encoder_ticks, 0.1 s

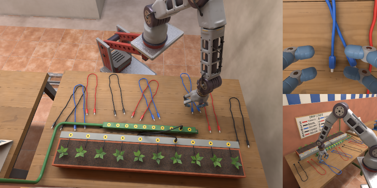R joints 20 41 112 -1 31 -61, 736 -176 40, -5 1 -100, 75 66 -3, 41, tips 18 -28 131, 18 28 130, -18 28 131, -18 -28 130. Torso joints 450. Base. Camera 810 -716 939, -33 36 -87, 72 69 1
2278,2511,3317,2036,2398,1358,41,18,-28,131,18,28,130,-18,28,131,-18,-28,130,450,0,0,2048

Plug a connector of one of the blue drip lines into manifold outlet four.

2277,2556,3242,2035,2542,1374,40,18,-29,131,18,29,130,-18,28,131,-18,-29,131,450,0,0,2048
